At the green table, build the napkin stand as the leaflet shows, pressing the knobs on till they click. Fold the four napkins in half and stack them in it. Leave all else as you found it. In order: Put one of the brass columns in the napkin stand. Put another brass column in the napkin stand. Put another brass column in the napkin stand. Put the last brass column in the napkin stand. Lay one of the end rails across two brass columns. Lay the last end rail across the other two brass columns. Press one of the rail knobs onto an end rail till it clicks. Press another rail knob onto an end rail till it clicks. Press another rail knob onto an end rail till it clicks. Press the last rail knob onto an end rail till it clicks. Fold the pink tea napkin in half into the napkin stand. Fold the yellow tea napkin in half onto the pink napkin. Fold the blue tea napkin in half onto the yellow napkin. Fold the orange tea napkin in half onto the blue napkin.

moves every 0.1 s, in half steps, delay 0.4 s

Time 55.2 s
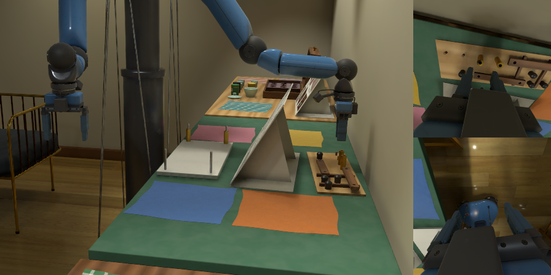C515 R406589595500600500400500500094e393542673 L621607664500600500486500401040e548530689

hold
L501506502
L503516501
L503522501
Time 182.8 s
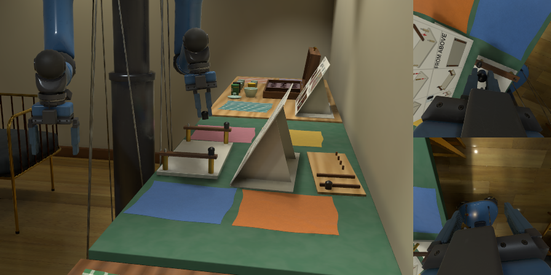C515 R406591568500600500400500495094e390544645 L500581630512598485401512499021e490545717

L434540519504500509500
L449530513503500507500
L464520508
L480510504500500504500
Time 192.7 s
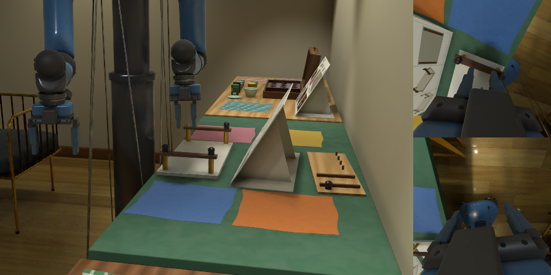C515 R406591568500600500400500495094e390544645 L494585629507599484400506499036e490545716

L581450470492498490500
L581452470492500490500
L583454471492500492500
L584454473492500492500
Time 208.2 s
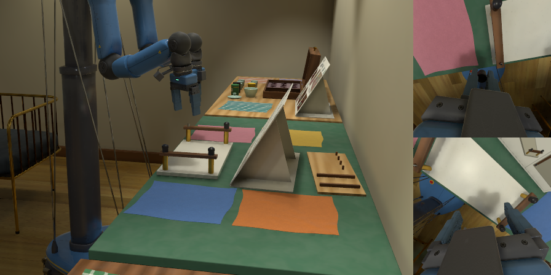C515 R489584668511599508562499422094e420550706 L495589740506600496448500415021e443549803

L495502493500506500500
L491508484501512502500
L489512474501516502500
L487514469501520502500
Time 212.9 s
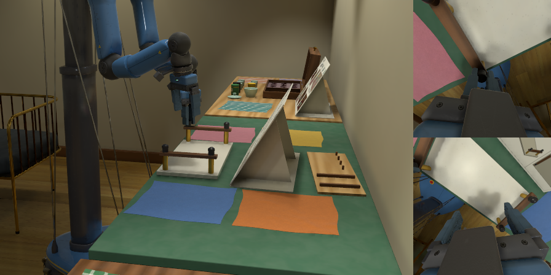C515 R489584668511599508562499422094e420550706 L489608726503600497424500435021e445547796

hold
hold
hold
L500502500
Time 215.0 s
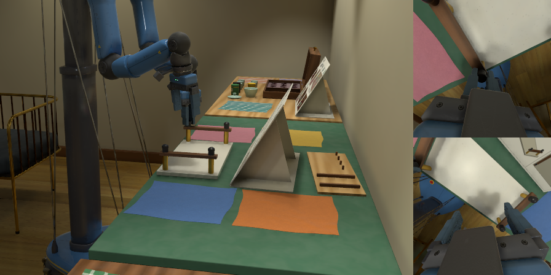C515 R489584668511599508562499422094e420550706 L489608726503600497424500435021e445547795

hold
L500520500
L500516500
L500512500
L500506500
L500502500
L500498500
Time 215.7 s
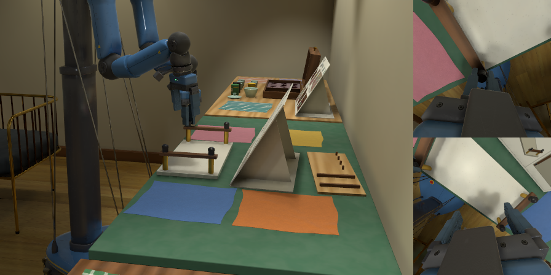C515 R489584668511599508562499422094e420550706 L489608726503600497424500435021e445547796

hold
hold
hold
hold
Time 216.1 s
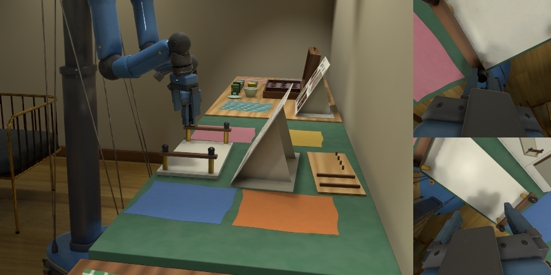C515 R489584668511599508562500422094e420550706 L489608726503600497424500435021e445547796

hold
L500496500
L500494500
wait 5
L498500501
hold
hold
hold
L500500500
hold
hold
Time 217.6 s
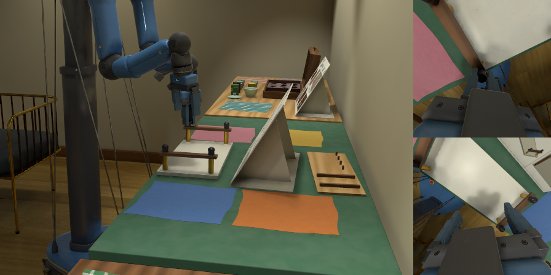C515 R489584668511599508562500422094e420550706 L489608726503600497424500435021e445547796

hold
L500500500500500500529
hold
hold
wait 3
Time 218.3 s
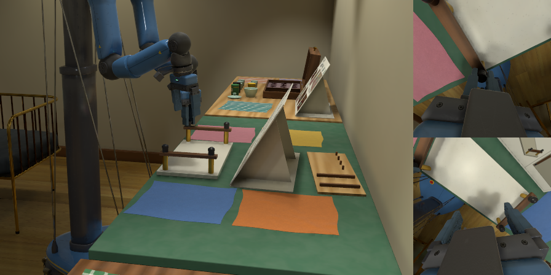C515 R489584668511599508562500422094e420550706 L489608726503600497424500435024e445547796

L500498500
L500492500
L500482500
L500456500
L500440500
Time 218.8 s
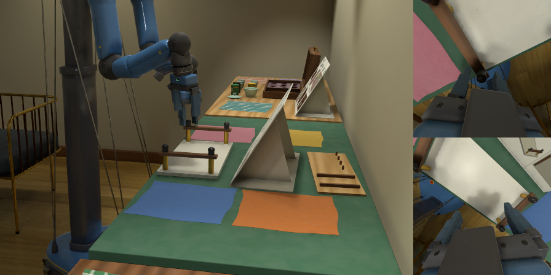C515 R489584668511599508562500422094e420550706 L489608726503600497424500435050e445547796

L500458500
hold
hold
R502500504500500500460 L502500504501502502500
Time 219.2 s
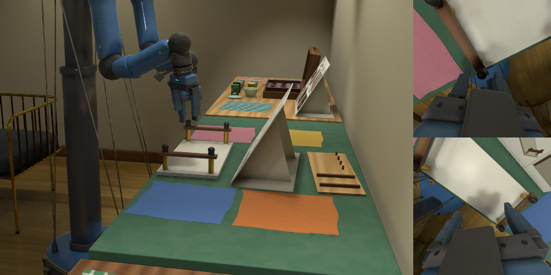C515 R489584668511599508562500422094e420550706 L489601726503600497424500435050e445547796

R508500518500496500460 L507498517501506502500
R515500535498490501460 L516498532500510500500
R523500555496484502500 L526498552500514500500
R530500570497482503463 L532496567501518502500
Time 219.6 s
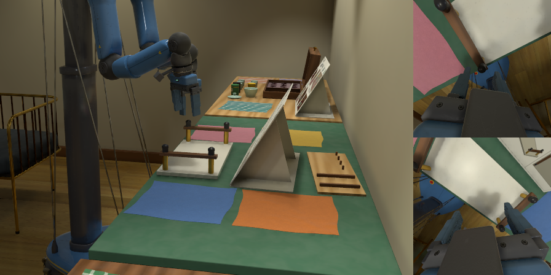C515 R489584668511599508562500422094e420550706 L489598726502600497424500436050e445547795

R534502575499480503500 L535496572503522501500
R534504575499480503500 L537496571503522501500
R531506574499480503500 L536498570503520501500
R528506573499480503500 L535500568503520501500
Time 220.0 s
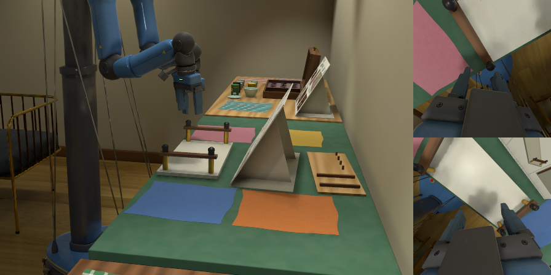C515 R493584677509599508569499428066e420550707 L493597735501600497418500443050e445548801

R528506573498480501500 L536500570503522501500
R529506574496480502500 L536500570502522499500
R527506575497480503500 L536504570502522499500
R527508575499480503500 L538510569502522499500
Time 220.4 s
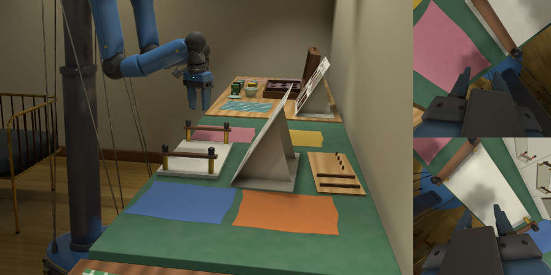C515 R501585694506600507580500439050e424550709 L501597751500600498410499457050e444549806

R528512573498482501500 L537516567502522499500
R527514573497484499500 L536518565502522499500
R527514573498484501500 L535522563500520500500
R526516572496482502500 L535526563500520500500
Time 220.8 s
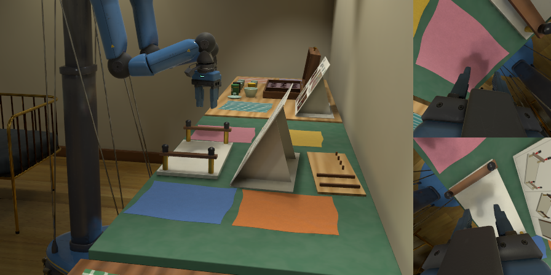C515 R507587711503600505588500452050e429549712 L509597766499600499404499473050e444550810

R525524570496480502500 L535532563502522499500
R522532569496480502500 L533536562501522497500
R519544555498482501500 L529540557499522498500
R513558540500484500500 L525544555500520500500
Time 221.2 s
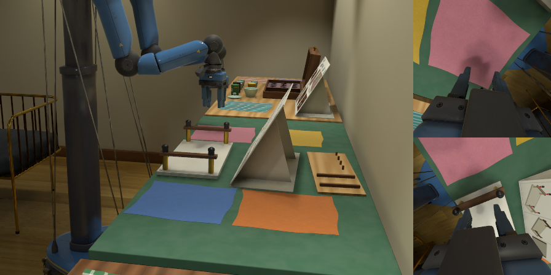C515 R513590727501600503593500464050e436547716 L518602781499600499401499489050e445550812

R507568527500488500500 L520548543502516499500
R505574517499494498500 L514548533502512499500
R504572509501496497500 L509540522500508500500
R502564506 L506528515499506498500
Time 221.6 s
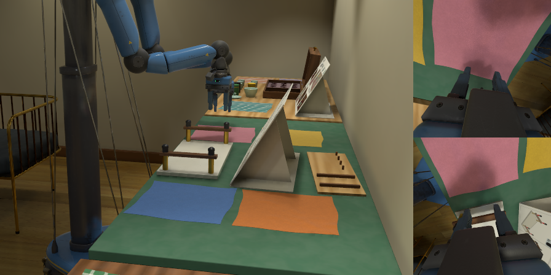C515 R518599741500600500598500479050e441545721 L525611794499600499400499506050e448549814

R501548502500498500500 L503514507
R498534501500498500500
R500516500
R500504500
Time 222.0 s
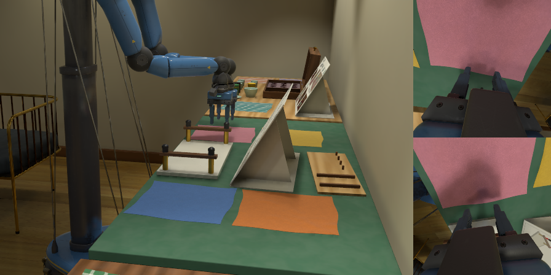C515 R519615744500600500599500484050e444544722 L528621801499600500401499515050e451549815

hold
hold
R500506500 L500506500
R500514500 L500514500
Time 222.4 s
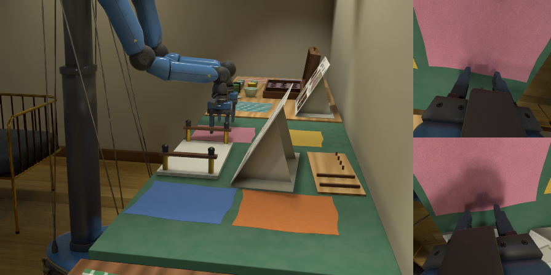C515 R519621745500600500599500485050e445544722 L528622802500600500401500515050e450549815

R500520500 L500520500
R500524500 L498522501
R498520501 L498518501
R500512500 L498512501
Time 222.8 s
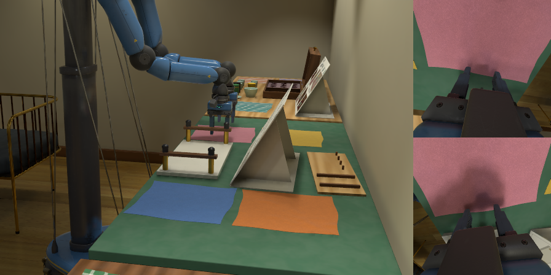C515 R519623745500600500599500485050e445543723 L528623802500600500401500515050e451549815

R500504500 L500506500502500499500
hold
hold
hold
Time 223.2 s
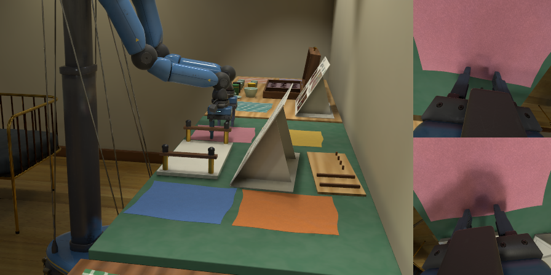C515 R519627745500600500599500485050e447543723 L528627802500600500401500515050e452549814

R500502500
R500504500 L500504500
R500506500 L500506500
R500506500 L500504500
R500506500 L500504500
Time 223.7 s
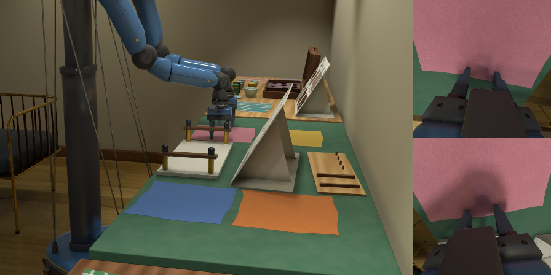C515 R519628745500600500599500485050e447543723 L528628802500600500401500515050e452549814

L500506500
R500508500
hold
R500506500500498500490 L500508500498500501490
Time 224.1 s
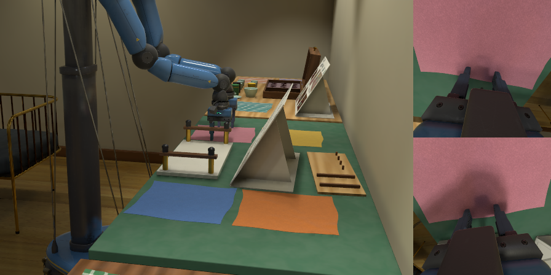C515 R519629745500600500599500485050e447542723 L528629802500600500401500515050e452548814

R500506500500498500490 L500508500498500501490
R500506500500500500490 L498506501500500500490
R500508500
L500506500500500500503
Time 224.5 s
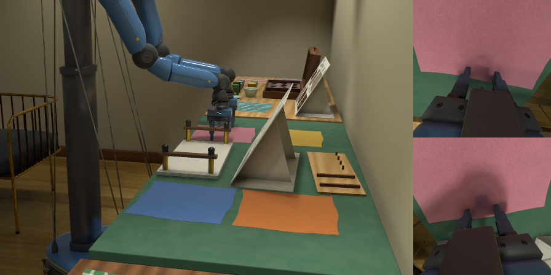C515 R519629745500600500599500485050e448542723 L528629802500600500401500515050e452548814

hold
R499506498500500500495 L500508500501500502492
hold
L500506500
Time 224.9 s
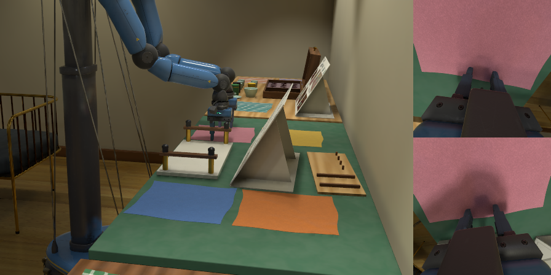C515 R519629745500600500599500485041e448542723 L528629802500600500401500515043e452549814

R500508500
L500506500498500501504
R502500499 L502500499500500500500
hold
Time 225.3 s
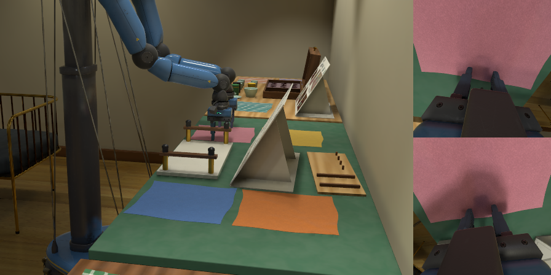C515 R519629745500600500599500485037e448542723 L528629802500600501401500515043e452549814

hold
hold
hold
hold
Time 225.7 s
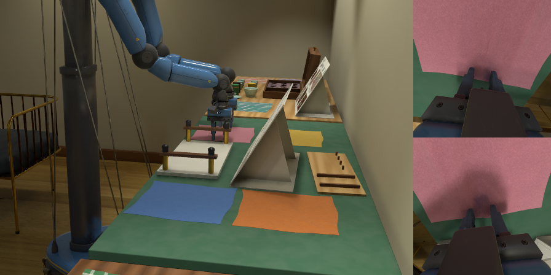C515 R519628745500600500599500485036e448542723 L528629802500600501401500515036e452549814

R500504500 L500502500
R500506500 L500506500
R500508500 L500508500
hold
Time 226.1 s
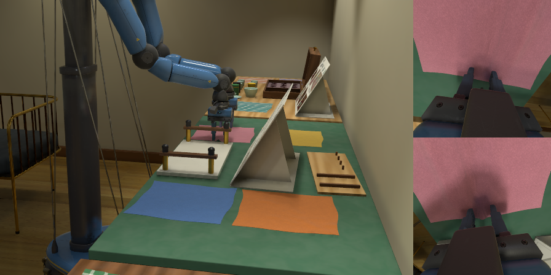C515 R519629745500600500599500485036e448542723 L528629802500600501401500515036e452549814

hold
R500508500500500500491 L500506500500500500491
hold
hold
hold
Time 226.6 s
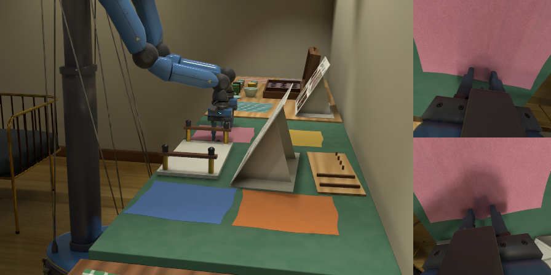C515 R519629745500600500599500485036e448542723 L528629802500600501401500515036e453548814

R500506500 L501508502500500500491
R500506500500500500491
L503506501500500500491
R502508499500500500491
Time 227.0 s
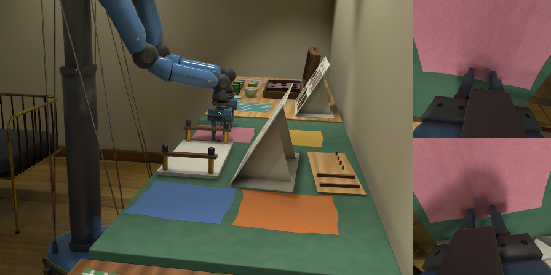C515 R519629745500600500599500485028e448542723 L528629802500600501401500515028e452548814

L500506500500500500495
R500508500500500500495
L500506500501500502497
R499508498500500500497
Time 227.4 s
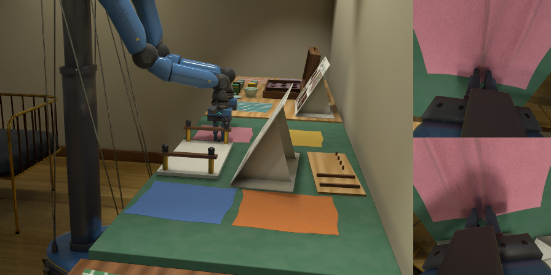C515 R519629745500600500599500485013e448542723 L528629802500600501401500515012e452548814

hold
hold
R497506499 L498506501500500500497
hold
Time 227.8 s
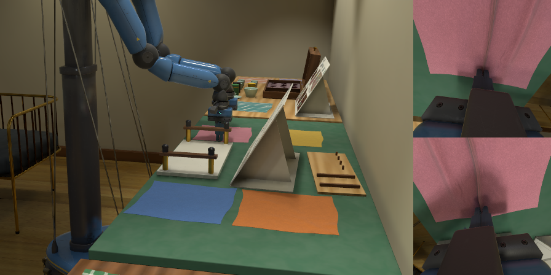C515 R520629745500600500599500485002e448542723 L528629802500600501401500515002e453548814

R497508499
hold
hold
hold
R497496499501500502500 L498494501498500501500
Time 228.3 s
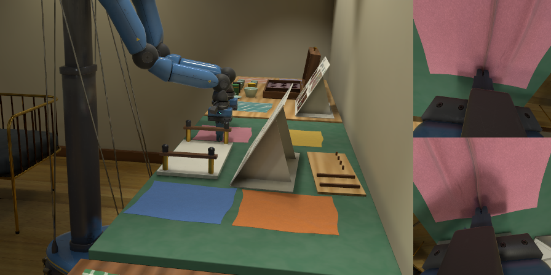C515 R520629745501600500599499485002e448542723 L528629802501600501401500515002e452548814

R497482499 L498480501
R500462500 L500462500
R500446500 L500448500
R500438500 L500438500499500503500
R500434500 L500432500
R500432500499500498500 L502432499501500497500
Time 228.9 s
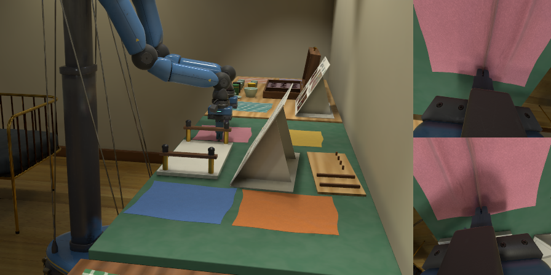C515 R520624745500600500599500485002e446543723 L528624802500600500401500515002e451549815

R502434499500502494500 L503434501499500492500
R500438500497502488500 L503438501497500488500
R500440500496500484500 L502440499498500486500
R500442500497500482500 L504442498499502481500
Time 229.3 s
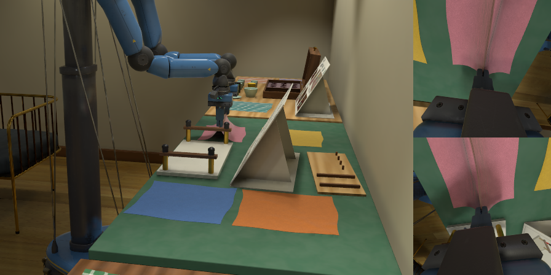C515 R520610745501600500599499485002e443545722 L528610802501600500401501515002e449549815

R502444499499502481500 L504444498498502479500
R500446496497502482500 L503444497496502480500
R501446491496502480500 L502446490497500482500
R500448485496500480500 L502450484496500480500
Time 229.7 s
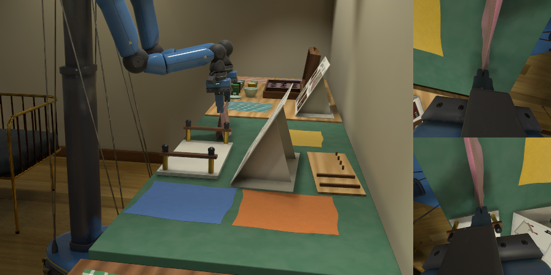C515 R520596745512599498598488484002e437547721 L529596802512599498402512516002e444550816

R500450478496500480500 L500452480498502479500
R497454473495502478500 L498452475497500477500
R496458471497502477500 L498456470495500478500
R496464471496500480500 L499464472496500480500
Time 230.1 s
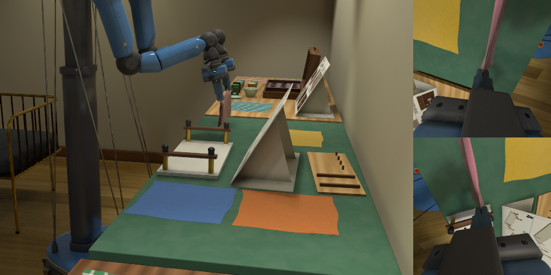C515 R520584743527596496595473484002e431548720 L530584800527596495405527516002e439551816

R498470475497500482500 L498470475497500484500
R500478480496500486500 L499478481498500486500
R501486487499500492500 L499486487498500490500
R499494492498500496500 L501494493
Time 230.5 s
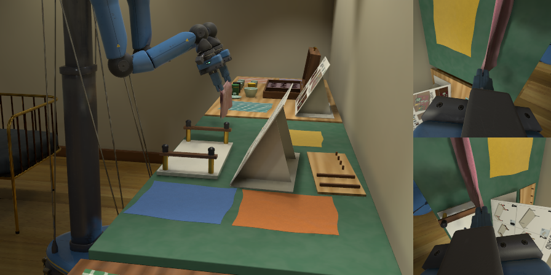C515 R519574737542590493589457484002e424550717 L529574794542590492411543515002e433551817

R499498498499500498500 L501498497
hold
hold
hold
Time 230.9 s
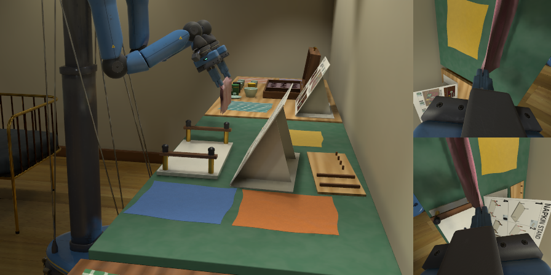C515 R519571733548587492586451485002e420550715 L529571790549587491414549514002e431551818

hold
hold
hold
hold
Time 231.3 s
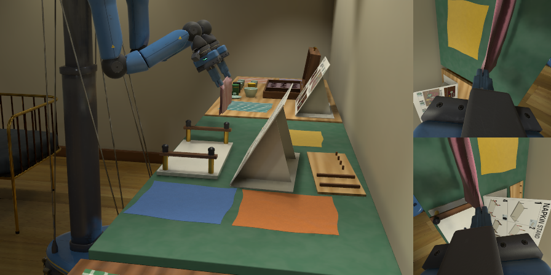C515 R519571734549587492586451485002e420550715 L529571790549587491414549514002e431551818

hold
hold
hold
hold
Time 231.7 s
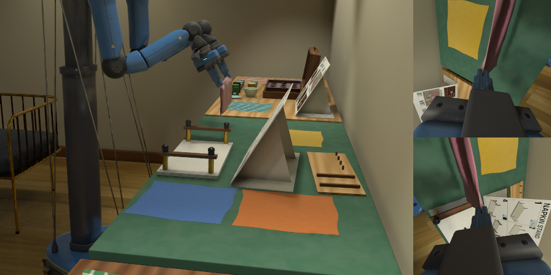C515 R519571734549587492586451485002e420550715 L529571790548587491414549514002e431551818

hold
B500499500
B499494500
B499486500
B498477501
B498470501
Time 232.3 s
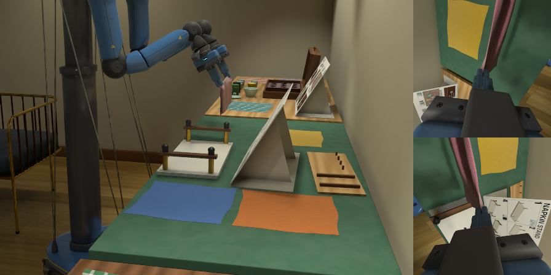C515 R519571733549587492586451485002e420550715 L529571790548587491414549514002e431551818

B497464500
B497459500
B496454501
B496450502
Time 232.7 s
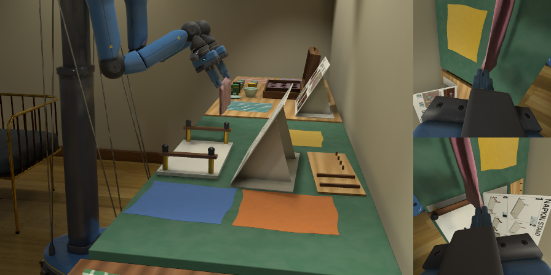C515 R517571726549587491586451485002e418550707 L527571783548587491414549514002e428551809

B496447501
B496446501
B495445501
B495445501
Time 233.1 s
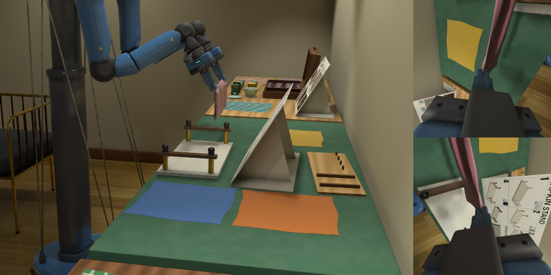C515 R511571706549587492586451485002e413550687 L521571763548587491414549514002e423551790

B496446501
B496449501
B496453501
B496457501
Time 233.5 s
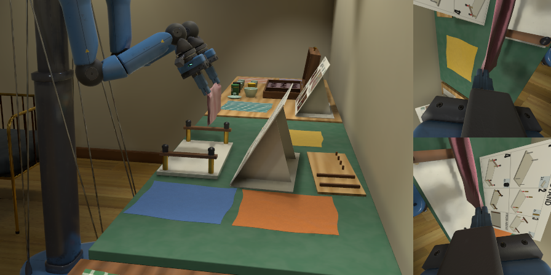C515 R505571682549587492586451486002e406550663 L514571739549587492414549514002e416551766

B497462501
B498469500
B498476500
B498482500
